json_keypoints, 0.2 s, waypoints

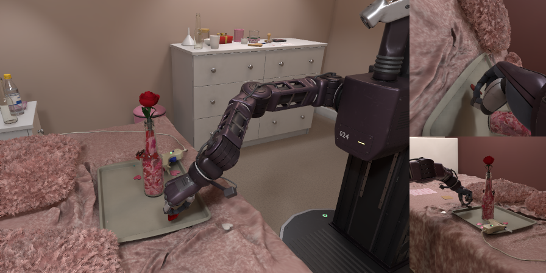R 675 -35 35, 2 -34 -94, 100 2 2, 0, tips 14 32 91, 16 42 91, 5 37 54, -8 36 49, -18 35 44. Camera 861 524 514, -39 -82 -42, -91 42 1
{"arm": {"points": [672.1, 6.2, 147.7, 664.7, -35.5, 34.9, 684.7, -35.0, 35.2], "thumb": [13.9, 32.4, 90.9], "index": [16.2, 41.8, 90.5], "middle": [5.2, 37.3, 54.1], "ring": [-8.1, 35.6, 48.8], "little": [-17.9, 35.0, 43.7]}}

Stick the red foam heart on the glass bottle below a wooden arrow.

{"arm": {"points": [671.7, 6.5, 149.7, 664.3, -44.5, 40.9, 684.8, -42.8, 40.6], "thumb": [15.9, 37.8, 87.0], "index": [16.4, 39.3, 90.3], "middle": [5.1, 37.4, 53.6], "ring": [-8.1, 35.7, 48.9], "little": [-18.3, 35.0, 43.0]}}
